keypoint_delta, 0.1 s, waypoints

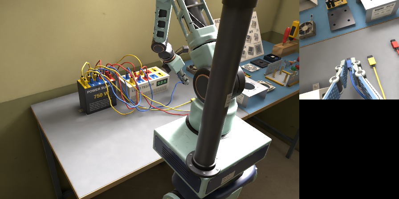R 197 627 1125, 50 81 32, 54 0 -84, 11. Base. Camera 717, 2 55 83, 100 -4 0

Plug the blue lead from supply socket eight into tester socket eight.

R478458512467526466455526485 B499500500
